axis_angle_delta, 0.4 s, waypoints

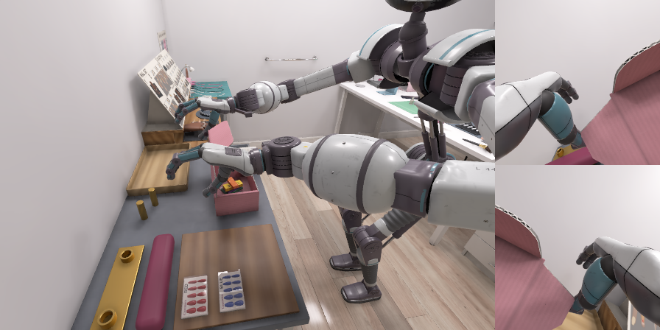R 877 -25 1005, 67 22 -71, 70 13 70, 88, tips 18 4 153, 30 112 155, 6 112 154. L 820 323 1005, 70 -1 -71, -71 -10 -70, 88, tips 18 -4 153, 30 -112 154, 6 -113 154. Base. Camera 696 833 1375, -4 -84 -54, -100 4 0

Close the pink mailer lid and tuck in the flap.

right position: -2.8 0.7 0.0; rotation: 0.70 -0.39 0.60 0.3; gripper: 8.8; thumb: 0.5 0.0 0.1; index: 0.0 0.0 0.0; middle: 0.0 0.0 0.0
left position: -2.4 -1.6 0.0; rotation: 0.47 -0.03 -0.88 0.4; gripper: 8.8; thumb: 0.6 0.0 0.0; index: 0.0 0.0 0.0; middle: 0.0 0.0 0.0
base: 0.0 0.0 0.0
